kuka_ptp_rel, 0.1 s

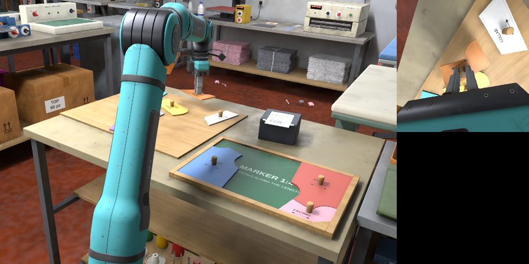R joints -8 22 79 0 79 -118, 870 113 880, 0 0 -100, -81 -59 0, 14. Camera -429 -352 1322, 86 30 -41, 35 -94 5

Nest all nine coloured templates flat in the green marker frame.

PTP_REL {A1 0.76, A2 -1.52, A3 2.20, A4 0.08, A5 -0.63, A6 7.11}
GRIP(0.3)
